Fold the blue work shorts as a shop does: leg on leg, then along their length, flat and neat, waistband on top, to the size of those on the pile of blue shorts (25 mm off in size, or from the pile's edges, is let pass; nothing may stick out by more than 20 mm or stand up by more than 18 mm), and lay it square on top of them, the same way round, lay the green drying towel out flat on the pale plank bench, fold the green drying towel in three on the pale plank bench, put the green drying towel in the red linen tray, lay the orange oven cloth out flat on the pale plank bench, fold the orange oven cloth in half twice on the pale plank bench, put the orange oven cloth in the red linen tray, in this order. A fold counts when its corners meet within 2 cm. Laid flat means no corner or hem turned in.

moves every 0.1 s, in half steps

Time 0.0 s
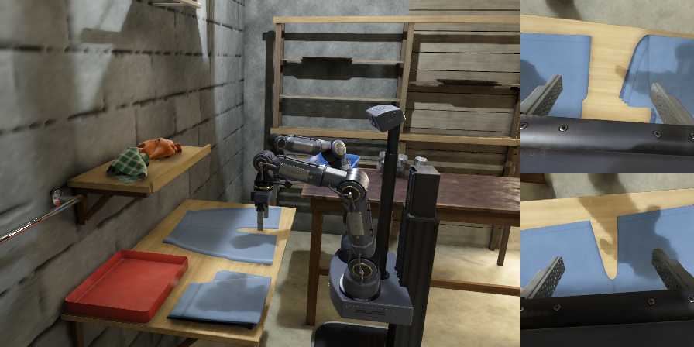C516 R518646683500600500484500401110e587604717 L504646596500600500484500401110e578601574

R503498500 L503498500
L500496500500500503500
L497494500501500507492
L494490502504502515500
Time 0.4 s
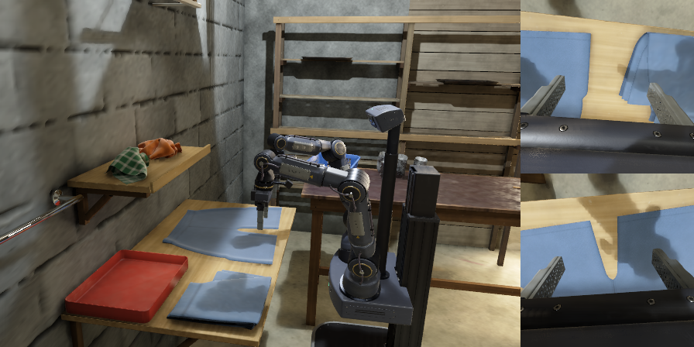C516 R518646682500600500484500401110e587604717 L503646596497600501484500401102e579601574

L490488503503502520492
L486482501506502526500
L482480504506502531493
L482476504508502532500
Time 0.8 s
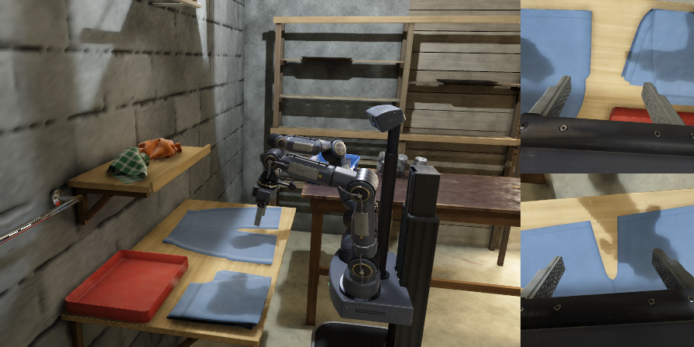C516 R518646682500600500484500401110e587604717 L500643596478598505482501402088e585601571

L481476505506502533494
L481476502506502533500
L481476502507502535493
L482474504506502533500
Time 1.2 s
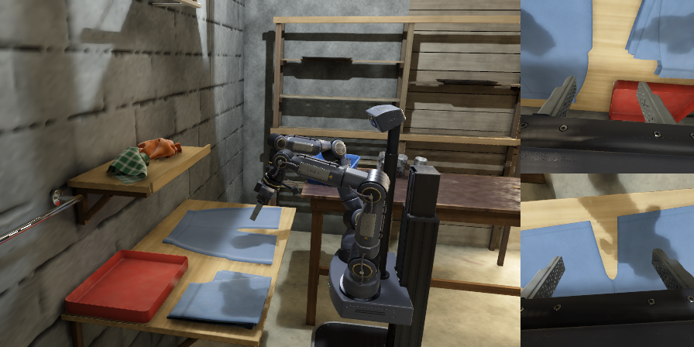C516 R518646683500600500484500401110e587604717 L496638597456589510481501402075e594600568

L482474504507502535493
L482474504508502532500
L484474502508502532493
L484472502506502533500
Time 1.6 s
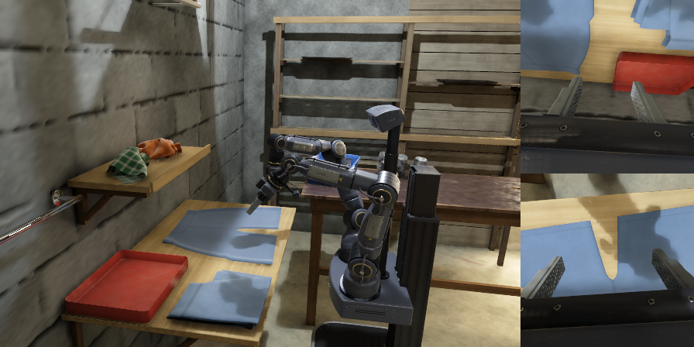C516 R518646682500600500484500401110e587604717 L492633598437576515479502402061e601601566

L484472502506502533493
L484472502506502533500
L484472502507502535493
L485472504507502535500
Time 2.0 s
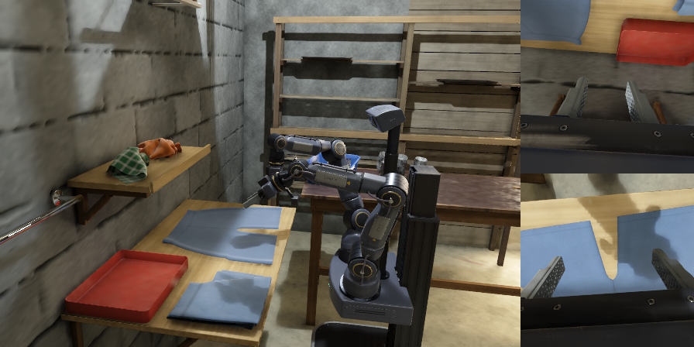C516 R518646683500600500484500401110e587604717 L488627598421558519478501403047e608602564

L485472504506502533495
L487474503506502531500
L490476503507502528500
L492480503505502522500
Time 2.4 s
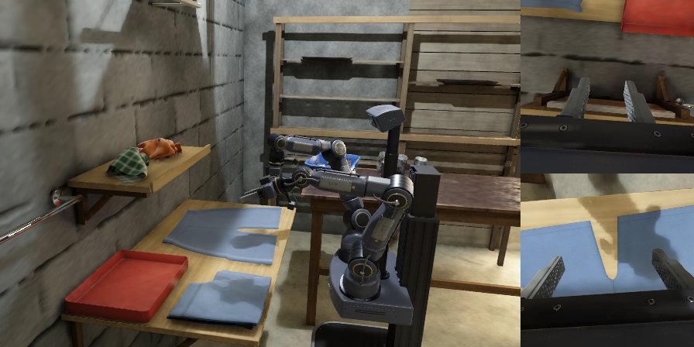C516 R518646682500600500484500401110e587604717 L485623599412542522476501403042e612603563

L494484502502502516500
L497490500502502512500
L500494500501500504497
hold
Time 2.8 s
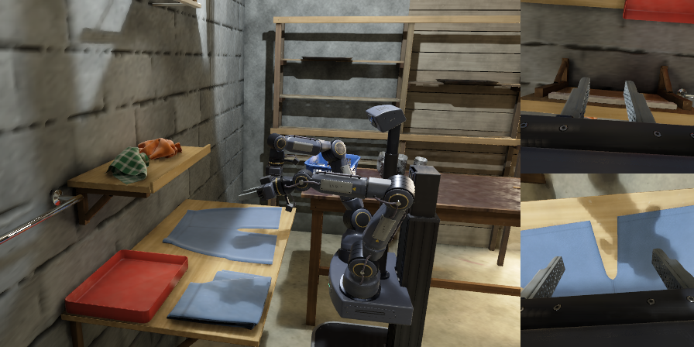C516 R518646682500600500484500401110e587604717 L484621599409534523476500403042e613603563

L503498500500500500500
hold
hold
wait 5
L504498502
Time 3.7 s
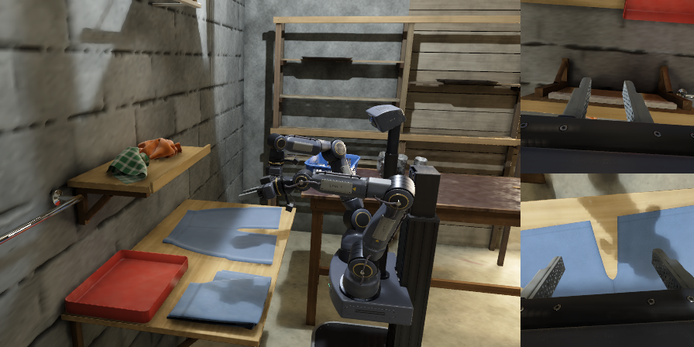C516 R518646682500600500484500401110e587604717 L484621599409534523475500403039e613603563

hold
hold
hold
B500501499
B500507493
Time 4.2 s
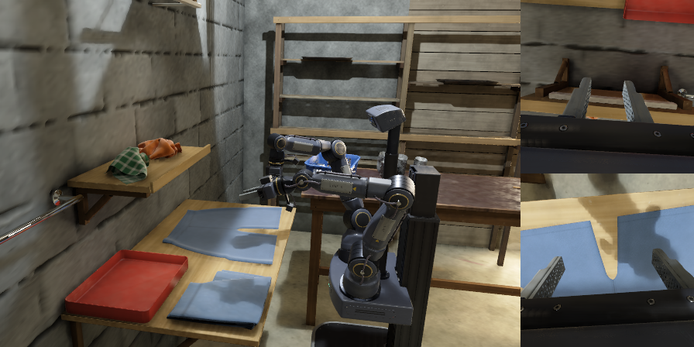C516 R518646683500600500484500401110e587604717 L484621599409534523475500403039e613603563

B500518481
B500531467
B501543455
B501553445
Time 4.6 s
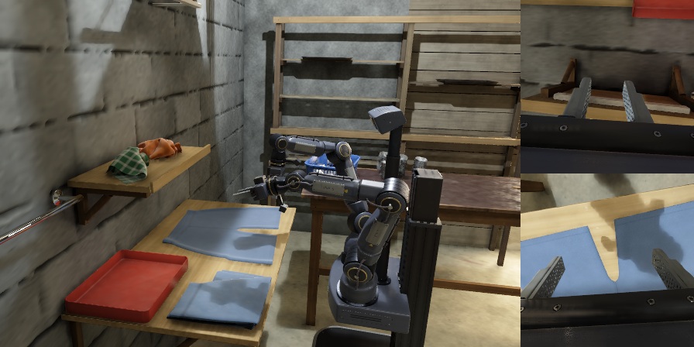C516 R520646680500600500476500403110e591604709 L479621600411534530468500405039e604603553

B502561437
B502567431
B503567430
B503568429
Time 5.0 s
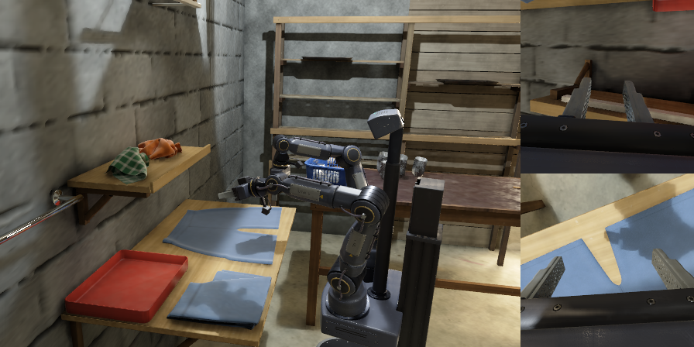C516 R523646672500600500455500410110e598604688 L466621602420534549448500415039e581603533

B503565432
R501500502 B502561436
B502552445
B501543455
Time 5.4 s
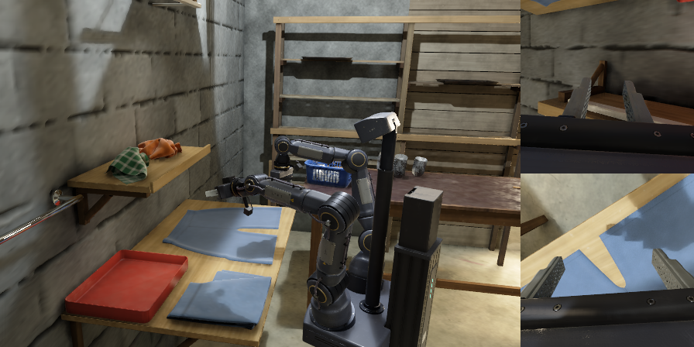C516 R523646666500600500441500419110e600604668 L455621606429534562434500425039e556603518

B500531468
B500518481
hold
hold
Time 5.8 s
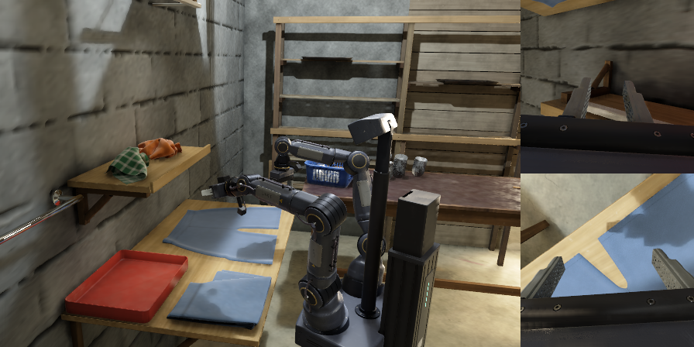C516 R524646664500600500437500422110e600604661 L453621608432534565430500428039e547603514

hold
hold
R500502490501496502497 L495510504499500498500
R499506483501490502489 L487524513496498495500
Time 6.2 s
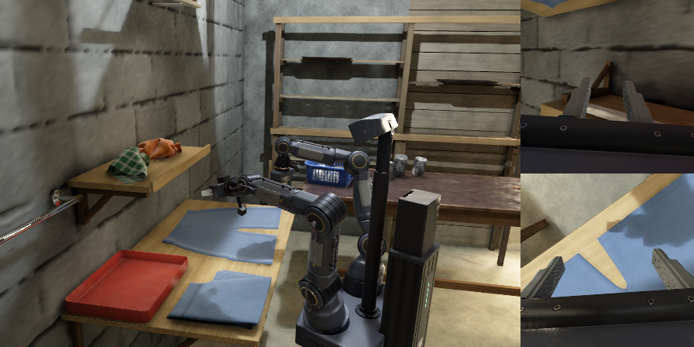C516 R524647663500600501438500421110e600604661 L452622609433535565431500428039e546603514

R496512473501482504500 L476542521493496491500
R493516462501476504480 L469556525491494489500
R491520451502472506500 L461568531487494487500
R491524443502468506483 L455572536486494486500
